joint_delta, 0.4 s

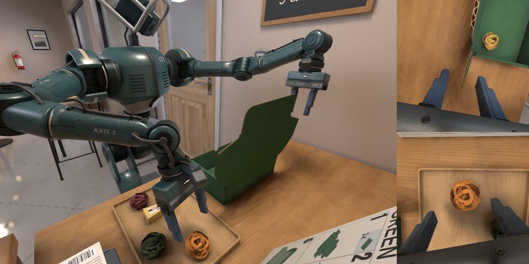R joints 85 42 -98 89 76 -66 44, 565 -213 879, 28 4 -96, 12 -99 -1, 82. L joints 87 23 -56 43 77 -106 -79, 622 234 1051, -1 -23 -97, -99 13 -2, 41. Torso joints 389. Base. Camera 797 -419 1235, -64 65 -40, 72 69 -2

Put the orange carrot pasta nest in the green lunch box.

R493478496453505515480500 L496501500501500503500500 T504 B500500500
